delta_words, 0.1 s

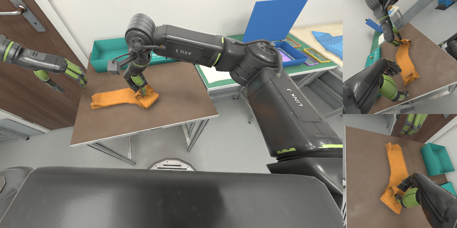R -118 358 316, 25 96 -14, -83 29 48, 2, tips 17 40 123, 22 58 126, 4 56 125, -12 51 122, -28 53 109. L -370 315 305, 1 100 0, -95 1 -31, 59, tips 15 -10 125, 21 -84 125, 4 -84 125, -12 -84 122, -27 -87 110. Base. Camera 417, 0 86 51, 100 0 0

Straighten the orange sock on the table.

R left 9 down 14 away 6 tipnear 1 ccw 1 tipright 2 close 2t500518493i499487495m500493497r500501500l500500500 L right 0 tipaway 0 close 1t500500500i500500500m500500500r500500500l500500500 B500500500
